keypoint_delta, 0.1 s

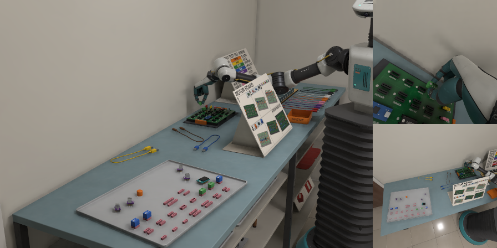R 76 635 2292, -2 100 0, -88 -2 48, 2, tips 15 35 124, 16 59 125, 7 45 62, -10 42 56, -22 42 51. Base. Camera 722, 0 31 95, 100 0 0

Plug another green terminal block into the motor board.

R500518499494499504502499500t501512496i502488496m500499500r500500500l501499501 B500500500
